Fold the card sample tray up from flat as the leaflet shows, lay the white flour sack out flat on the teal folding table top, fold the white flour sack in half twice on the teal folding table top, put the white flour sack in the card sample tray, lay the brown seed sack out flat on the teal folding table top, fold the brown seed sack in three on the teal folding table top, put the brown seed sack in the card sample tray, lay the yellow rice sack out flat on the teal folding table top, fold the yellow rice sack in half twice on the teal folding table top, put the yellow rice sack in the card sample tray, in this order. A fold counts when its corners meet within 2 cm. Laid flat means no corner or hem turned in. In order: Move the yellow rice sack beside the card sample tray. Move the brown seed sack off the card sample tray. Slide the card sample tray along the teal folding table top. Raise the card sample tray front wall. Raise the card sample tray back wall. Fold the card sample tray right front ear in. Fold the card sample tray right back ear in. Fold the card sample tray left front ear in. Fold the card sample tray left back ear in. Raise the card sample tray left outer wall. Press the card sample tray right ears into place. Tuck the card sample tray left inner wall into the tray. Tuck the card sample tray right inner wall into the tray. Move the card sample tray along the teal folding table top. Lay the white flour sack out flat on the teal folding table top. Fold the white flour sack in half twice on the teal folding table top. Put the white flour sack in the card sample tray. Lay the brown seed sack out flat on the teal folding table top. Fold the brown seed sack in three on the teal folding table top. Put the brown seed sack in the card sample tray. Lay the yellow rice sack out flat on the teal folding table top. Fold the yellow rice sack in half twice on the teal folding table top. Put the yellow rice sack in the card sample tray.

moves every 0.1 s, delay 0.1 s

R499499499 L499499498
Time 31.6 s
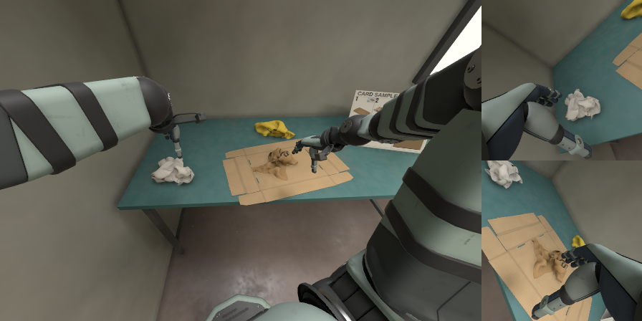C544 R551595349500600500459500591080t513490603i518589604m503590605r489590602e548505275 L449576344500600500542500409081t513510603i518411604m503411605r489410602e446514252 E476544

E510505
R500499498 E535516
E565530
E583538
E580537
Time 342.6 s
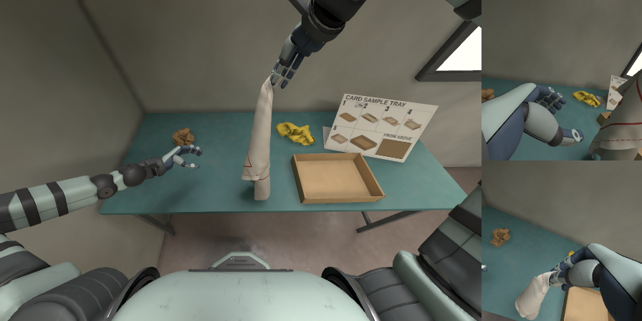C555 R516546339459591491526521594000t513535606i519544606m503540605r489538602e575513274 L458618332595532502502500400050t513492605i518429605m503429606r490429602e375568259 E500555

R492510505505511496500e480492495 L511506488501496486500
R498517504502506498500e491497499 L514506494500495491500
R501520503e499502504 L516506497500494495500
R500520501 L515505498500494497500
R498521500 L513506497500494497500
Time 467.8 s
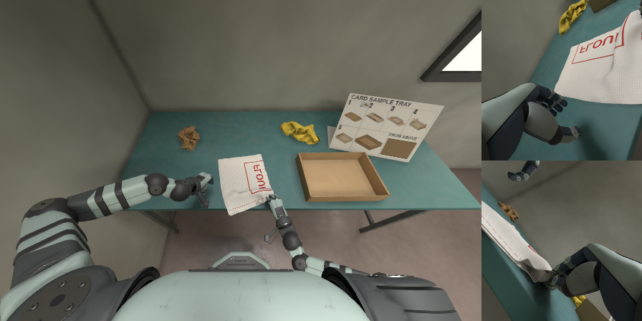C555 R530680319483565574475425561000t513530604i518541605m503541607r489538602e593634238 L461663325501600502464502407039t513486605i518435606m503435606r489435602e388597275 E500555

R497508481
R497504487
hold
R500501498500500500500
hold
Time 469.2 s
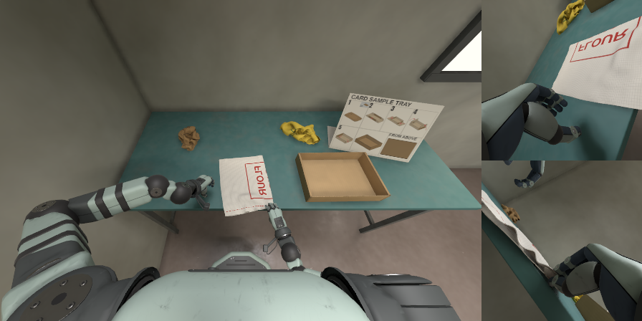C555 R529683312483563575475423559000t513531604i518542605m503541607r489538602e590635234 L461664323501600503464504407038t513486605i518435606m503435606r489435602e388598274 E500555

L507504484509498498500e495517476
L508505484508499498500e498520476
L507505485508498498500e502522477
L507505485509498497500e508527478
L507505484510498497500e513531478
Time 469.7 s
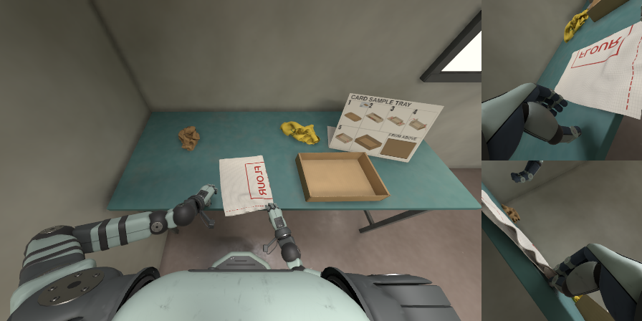C555 R530683312483564575475423559000t513531604i518542605m503541607r489538602e590635234 L466667315505598519467519408038t513486605i518435606m503435606r489435602e387609261 E500555

L506506483511498498500e517533477
L506506483511497499500e518532475
L506506484511497499500e518527476
L509509482513497498500e521526476
L515516477518496497500e529530469
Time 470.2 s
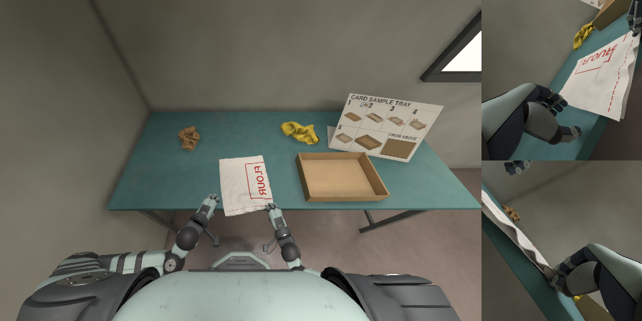C555 R529683312483564575475423559000t513531604i518542605m503541607r489538602e590635234 L470670307507592538471539412038t513486605i518435606m503435606r489435602e395625249 E500555

L520522477521495497500e537531467
L522524483521494497500e543528469
L522524489520494497500e546524469
L521524493520494498500e551521469
L517520499516496499500e546515476
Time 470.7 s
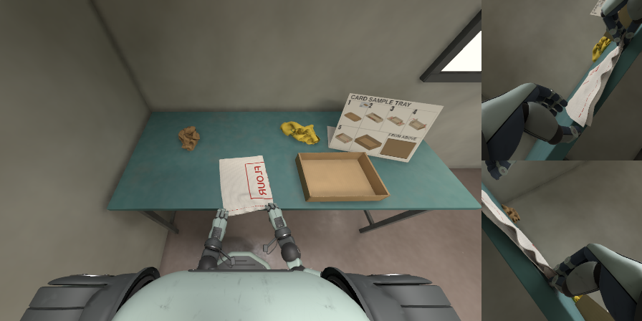C555 R529683312483564575475423559000t513531604i518542605m503541607r489538602e590635235 L481682299507571570482570430038t513486605i518435606m503435606r489435602e415640232 E500555

L511512509e527507491
L505505517e511503504
L503500522500500499500
L502500519
R500501501 L500499509500500500500
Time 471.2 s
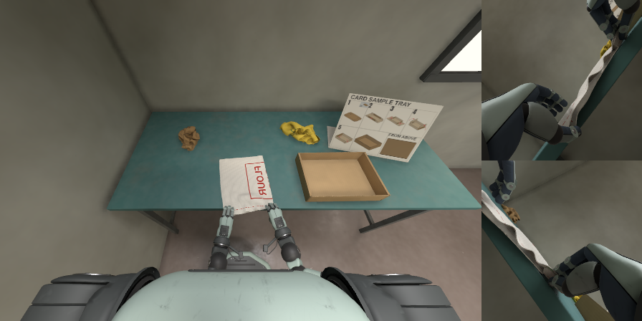C555 R529683312483564575475423559000t513531604i518542605m503541607r489538602e590635235 L486686306506563577484577438038t513486605i518435606m503435606r489435602e429644229 E500555

hold
L500500499
hold
hold
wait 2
L499500500
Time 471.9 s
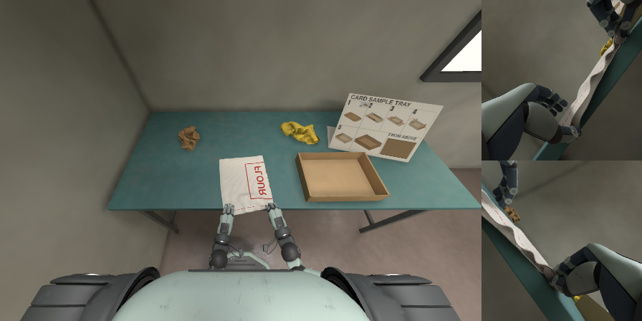C555 R529683312483564575475423559000t513531604i518542605m503541607r489538602e590635235 L486686307505564577484577438038t513486605i518435606m503435606r489435602e429644231 E500555

hold
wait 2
L500502500502500500500t500502500i500498500m500498500r500498500
L500504499503500499500t500506500i500494500m500494500r500494500
L500504499504500499500t500509500i500491500m500491500r500491500
L500504499504500499500
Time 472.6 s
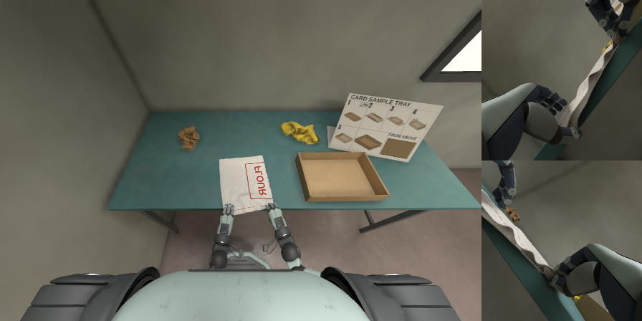C555 R529683312483564575475423559000t513531604i518542605m503541607r489538602e590635235 L486688307506561579485579440045t513489605i518432606m503431606r489431602e430645231 E500555

L501504499504500499500
L500505499504500499500
L500505499504500499500
L500504500504500499500
L501502503503500499500
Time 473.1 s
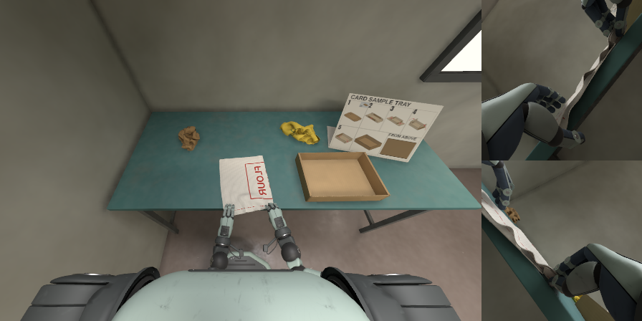C555 R529683312483564575475423559000t513531604i518542605m503541607r489538602e590635235 L486690307507555583486583447056t513495605i518426606m503426606r489426602e436645230 E500555

L500501506502500499500
L500500511
L500498513
L500498509
hold
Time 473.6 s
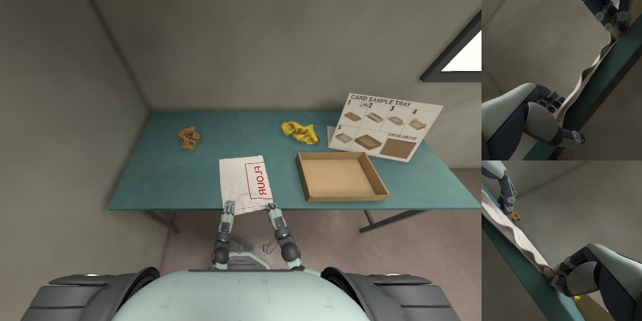C555 R529683312483564575475423559000t513531604i518542605m503541607r489538602e590635235 L486690312508552585487585449056t513495605i518426606m503426606r489426602e439646233 E500555

L499500500
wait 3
L499499499t500498500i500501500m500503500r500503500
L499498498499500500500t500494500i500505500m500507500r500507500
L500497497t500491500i500508500m500510500r500510500
L500497498t500490500i500510500m500511500r500511500
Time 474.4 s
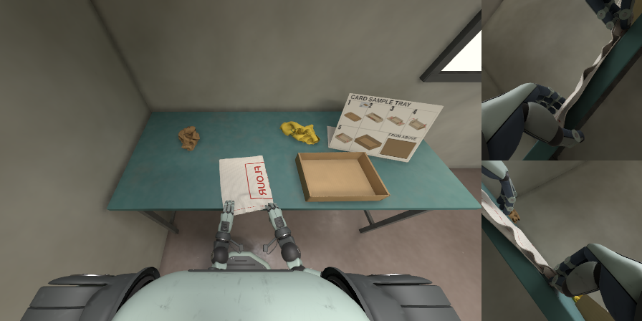C555 R529683312483564575475423559000t513531604i518542605m503541607r489538602e590635235 L486689312508553584487584448049t513492605i518429606m503431606r489430602e438646233 E500555

L499497498499500501500t500491500i500510500m500506500r500505500
L499497498t500497500i500505500m500504500r500504500
L499497498t500496499i500503499
L499497498499500500500t500493499i500506499m500504499r500505500
L499497498t500492499i500507499m500504499r500508500
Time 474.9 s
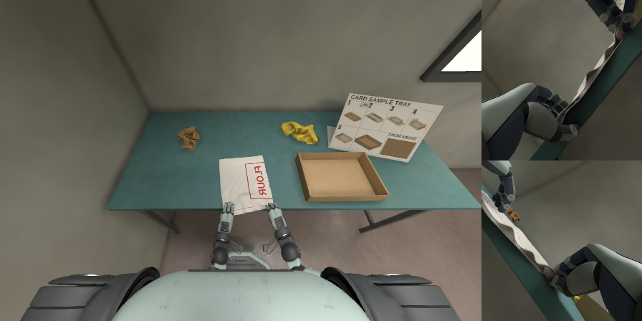C555 R529683312483564575475423559000t513531604i518542605m503541607r489538602e590635235 L486688311507554584486584447030t513482604i518440605m503440606r489439602e435645233 E500555

L499498498499500500500t499500500i500499500m500500499r500500499
L500499498t500503500m500498500r500497500
L500499499r500496500
hold
hold
R500500500
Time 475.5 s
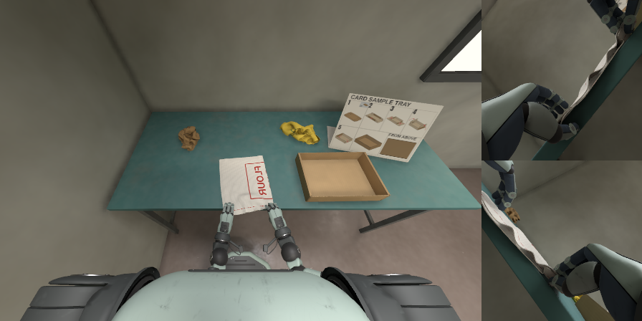C555 R529683312483564575475423559000t513531604i518542605m503541607r489538602e590635235 L486687310507556583486583446028t513481604i518440605m503440605r489440602e434645233 E500555

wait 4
L500499498499500500500t500498500i500503500m500503500r500504500
L500498498498500501500t500496500i500504500m500505500r500505500
L499498498497500501500i500504500r500505500
L499498498497500501500t500497500i500504500m500505500r500505500
L499498498497500501500t500497500i500504500m500505500r500505500
